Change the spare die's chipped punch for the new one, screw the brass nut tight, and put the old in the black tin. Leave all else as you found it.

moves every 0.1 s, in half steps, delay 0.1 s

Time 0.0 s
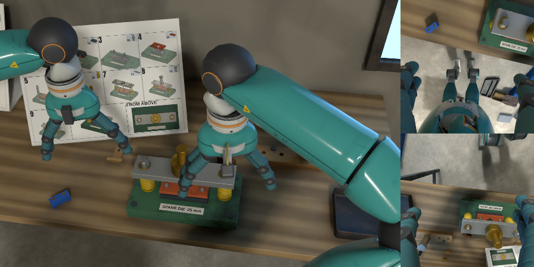C545 R509646366500600500400500500126t500425646i512574647m488574647e560605314 L445649391500600500600500501126t500575645i512426647m488426647e375603369

hold
B505500500
B518500500
B534499500
B545499500
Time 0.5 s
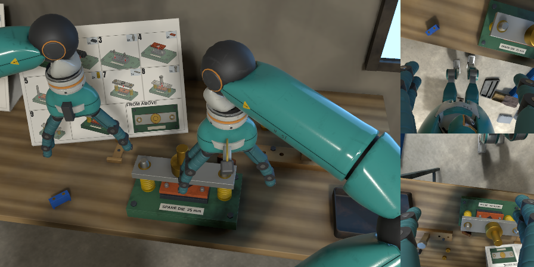C545 R509645370500600500400500500126t500425646i512574647m488574647e560605318 L445648395500600500600500501126t500575645i512426647m488426647e375603373

B547499500
B541499500
B527499500
hold
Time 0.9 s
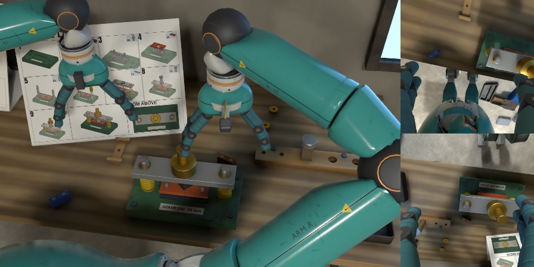C545 R509646391500600499400500500126t500425646i512574647m488574647e560606337 L445649416500600499600500501126t500575645i512426647m488426647e375603392

hold
hold
hold
hold
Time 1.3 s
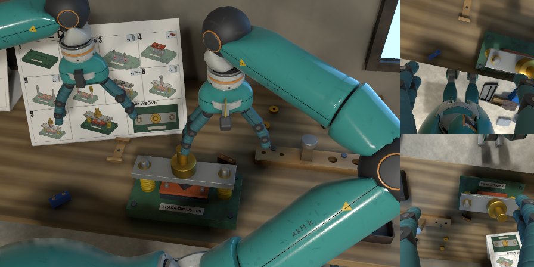C545 R509646390500600500400500500126t500425646i512574647m488574647e560605339 L445648415500600500600500501126t500575645i512426647m488426647e375603394

hold
hold
hold
hold
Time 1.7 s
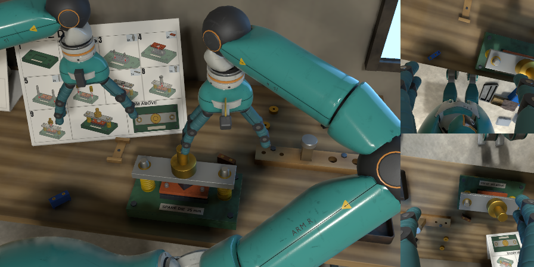C545 R510646391500600500400500500126t500425646i512574647m488574647e561605339 L445649416500600500600500501126t500575645i512426647m488426647e375603394

hold
R525504506500478500500t500506500i500494500m500494500 L521502496500536500500t500494500i500506500m500506500
R553510513500454500500t500512500i500488500m500488500 L544504491500572500500t500488500i500512500m500512500
R579516519500432500500t500511500i500489500m500489500 L557508490500590500500t500488500i500512500m500512500
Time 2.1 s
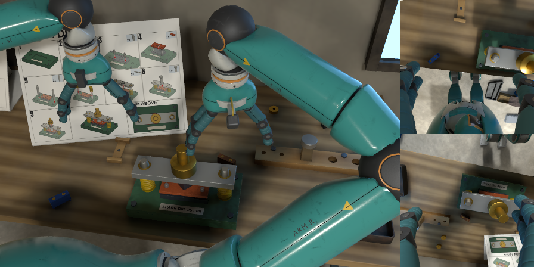C545 R513646392500600500401500488124t500429646i512570647m488570647e562607339 L448649415500600500598500482125t500571646i512430647m488430647e377604395

R594520524500418500500t500509499i500490499m500490499 L558508489500596500500t500490500i500511500m500511500
R598520525500412500500t500507500i500489500m500489500 L558508489500600500500t500493500i500511500m500511500e555518506
R594518524500414497500t500506500i500489500m500489500 L554506490500596500500t500495500i500511500m500511500
R572514517500436497500t500506500i500488500m500488500 L541504491500570500500t500495500i500511500m500511500
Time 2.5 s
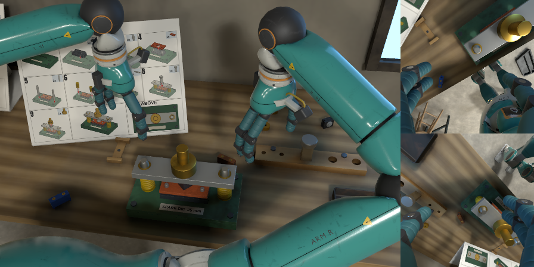C545 R533651397498600500425499434097t500441646i512555647m488555647e571622340 L461650413500600499562500422097t500559646i512445647m488445647e389609397

R545508513501458499500t500507500i500489500m500489500 L526504495501544499500t500494500i500504500m500504500
R531504509501470499500t500507500i500489500m500489500 L517502498500532497500t500492500i500504500m500504500
R527506508499474499500t500508500i500489500m500489500 L516502496499530499500t500496500i500500499m500500499
R530506508499474499500t500509500i500495500m500495500e500502497 L518504496500530500500t500497500i500506500m500506500
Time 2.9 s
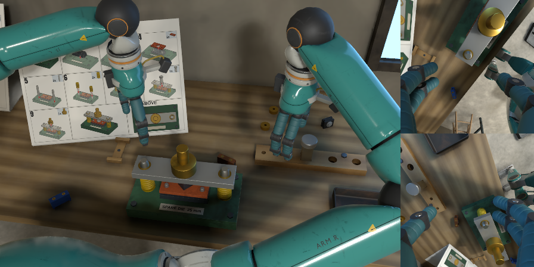C545 R543652399499600500450499413076t500449646i512542647m488542647e573628341 L467651412500600499531499405082t500551646i512452647m488452647e395611398

R531506509500472500500t500509500i500496500m500496500e502502493 L518504496500530500500t500500499i500501500m500501500
R535508508500468500500t500509500e502504493 L526502495500546500500t500499499i500502500m500502500
R541508511501462499500t500499500i500497500m500497500e503506492 L543504493500574500500t500490500i500507500m500507500
R537508509501468499500t500507499i500492499m500492499 L555506489500592500500t500497500i500499500m500499500
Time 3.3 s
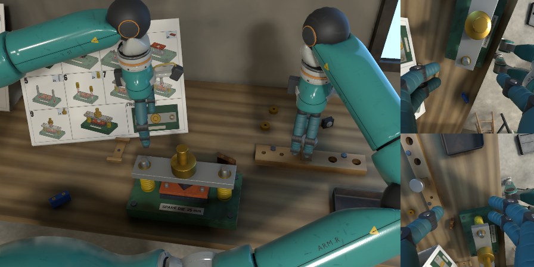C545 R550654401499600499471499404061t500459646i512537647m488537647e574629340 L472652411500600499499499400078t500550645i512455647m488455647e400613397

R518504505t500502500i500499500m500499500 L560508487500598500500i500498500m500498500
Rt500510499i500495499m500495499 L555508489501594499500
R500500500500500500500t500501500i500503500m500503500 L547506491501584499500
L534504492500562500500
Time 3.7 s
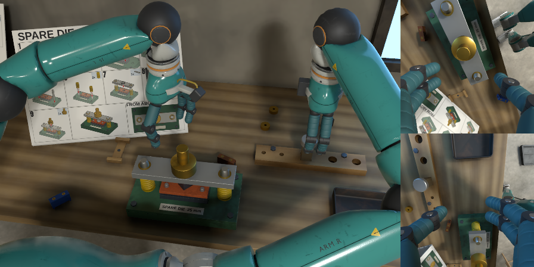C545 R554655402500600500482500402051t500465645i512532646m488532646e574630339 L485653409500600499435500424075t500547645i512455647m488455647e413616394

L516502496500530500500
hold
L499500501
hold
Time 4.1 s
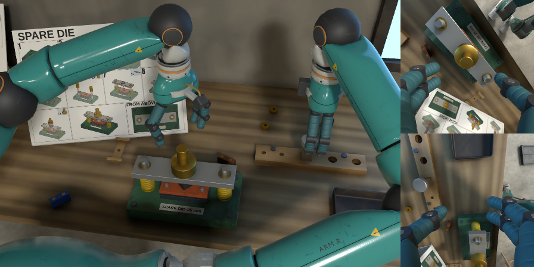C545 R554655402499600500482499402055t500463645i512535646m488535646e574630339 L488653408500600500420500440075t500547645i512454647m488454647e418617392

L503514500500498500500t500495500i500505500m500505500
L504536499501496499500
L504554499501496499500t500495500i500505500m500505500
L506564500500496500500
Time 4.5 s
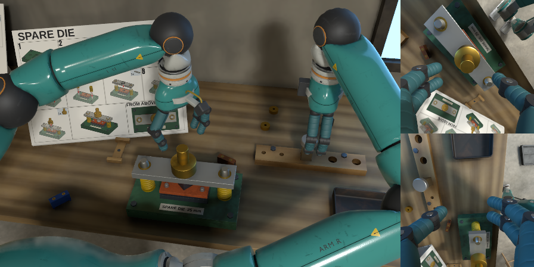C545 R554655402499600500482500402055t500463645i512535646m488535646e574630339 L488659408500600500421500438068t500543645i512458647m488458647e418619393

L506566500500496500500t500492499i500506499m500506499
L504562499t500498500i500502500m500502500
L500552500t500501500i500500501m500500501
L500546500i500498500m500498500
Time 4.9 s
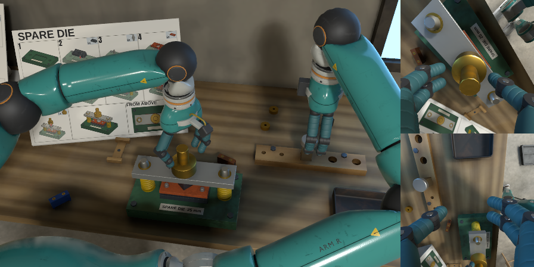C545 R554655402499600500482500402055t500463645i512535646m488535646e574630339 L489672408500600500423500437059t500538645i512462646m488462646e416626397

L500532500i500499500m500499500
L499516499
hold
hold
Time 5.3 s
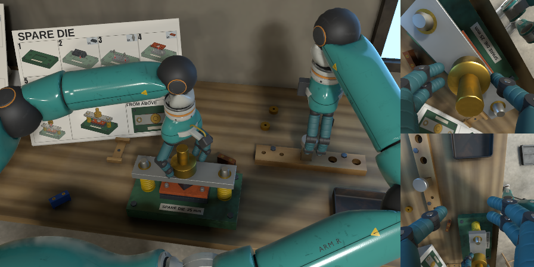C545 R554655402499600500482500402055t500463645i512535646m488535646e574630339 L489678408500600500423500437063t500541645i512461647m488461647e415630398

hold
Lt500495500i500505500m500505500
hold
Lt500495500i500505500m500505500
L501500501500498500500t500500501i500505500m500505500
L501500501t500501500i500505500m500505500
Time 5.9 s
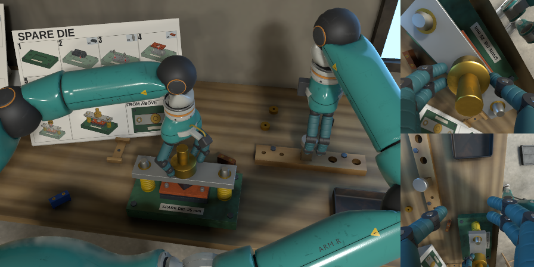C545 R554655402499600500482500402055t500463645i512535646m488535646e574630339 L489678408500600500423500436055t500537645i512465647m488465647e415630398

R500500500 L500500500500494500500i500505500m500505500
L500500500500482500500i500505500m500505500
L500500500500466500500i500505500m500501500
L500500500500434500500t500499500i500501500
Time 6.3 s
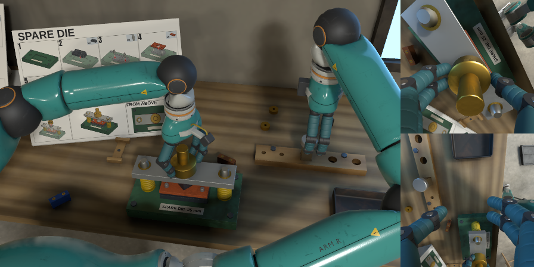C545 R554655402499600500482499402055t500463645i512535646m488535646e574630339 L489678408500600500430500429051t500539645i512471647m488470647e415630398

L500500500500406500500t500490498i500506498m500507498e499486496
L500500500500392500500t500480496i500513496m500515496
L499498499500390500500t500475494i500518495m500520495
L501498499500390500500
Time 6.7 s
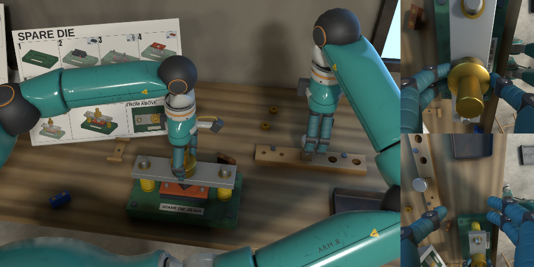C545 R554655402499600500482500402055t500463645i512535646m488535646e574631339 L489678408500600500492500400048t500536645i512472646m488470646e416628398

L501498499500388500500t500476494i500519495m500521495
L501498499500388500500
L503498497500388497500m500522494e497478494
L503498497500390497500
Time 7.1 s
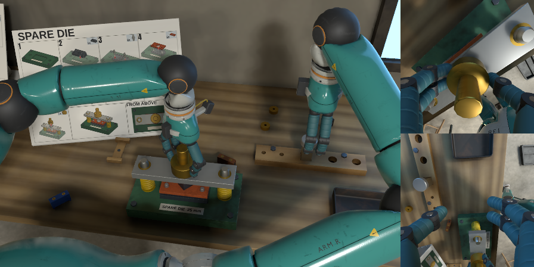C545 R554655402499600500482500402055t500463645i512535646m488535646e574630339 L489678408499600500569500428047t500535645i512471646m488470647e416625397

L503498497500390500500
L506498497500390500500
L506498497500388497500
L506498497500390497500
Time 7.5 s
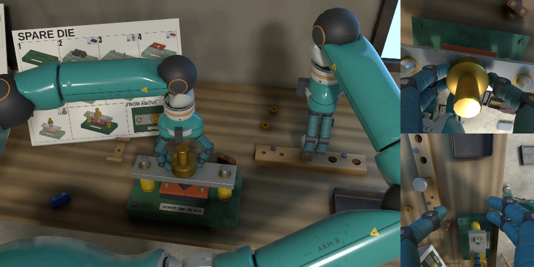C545 R554655402499600500482499402055t500463645i512535646m488535646e574630339 L488678408499600500600501503047t500534645i512471647m488470647e415621395

L504498499499390499500
L507498499500390500500
L507498499501388499500e506478486
L506498500501388499500t500478494i500521494
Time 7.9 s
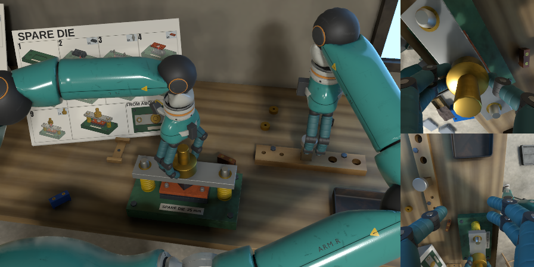C545 R554655402499600500482500402055t500463645i512535646m488535646e574630339 L488678408499600500565501576047t500534645i512471647m488470647e416618394

L506498500501390499500
L507498502501390499500
L507500502501388499500e506478483
L506498503501388499500
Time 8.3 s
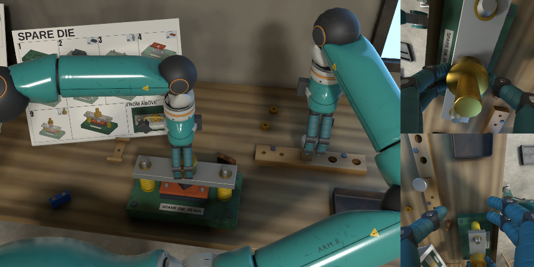C545 R554655402499600500482500402055t500463645i512535646m488535646e574630339 L488678408499600500487500599047t500534645i512471647m488470647e417614391

L506500503501388499500
L506500503501390499500
L504498504501396499500
L503500503501434499500
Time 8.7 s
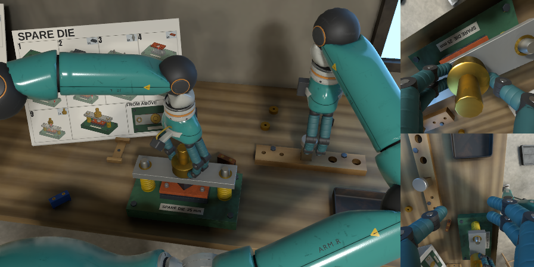C545 R554655402499600500482500402055t500463645i512535646m488535646e574630339 L489678407500600499418500557047t500535645i512472646m488471647e418609388

L501500504
R500500500
hold
Lt500482496i500515496m500516496
L500500503501502501500t500494499i500505499m500505499
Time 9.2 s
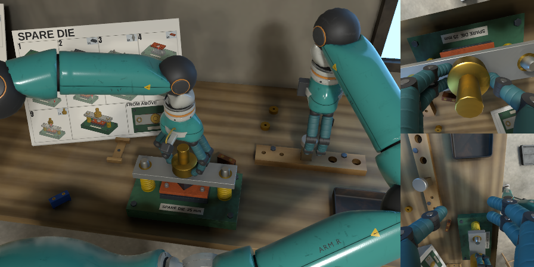C545 R554655402499600500482500402055t500463645i512535646m488535646e574630339 L489678407500600500408500540047t500535645i512472646m488471647e418607386

L500500503501506501500t500501500i500499500m500499500
L500500503500520500500t500502500i500498500m500498500
L500500503500538500500t500503500i500497500m500497500
L499500501500568500500t500504500i500496500m500496500e496508507
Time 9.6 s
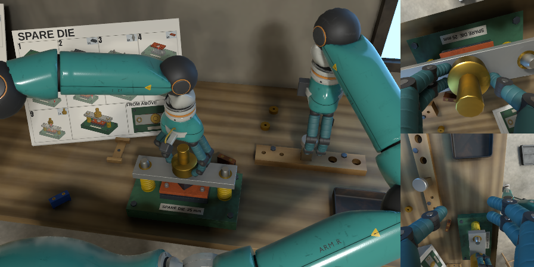C545 R554655402499600500482500402055t500463645i512535646m488535646e574630339 L489678407500600500411500546051t500538645i512470647m488469647e418608386

L499500501500596500500t500504500i500492500m500493500
L500500500500608500500t500501500i500492500m500495500
L500500500500610500500t500498500i500496500
L500500500501610501500
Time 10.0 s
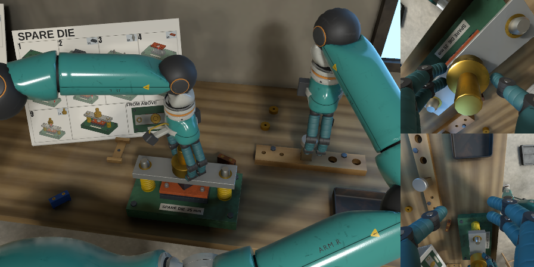C545 R554655402499600500482500402055t500463645i512535646m488535646e574630339 L489678408500600500457500590061t500541645i512463647m488463647e417611389

L500500500501610501500
L500502500500610500500
L500502500500610500500
L500500500500612500500
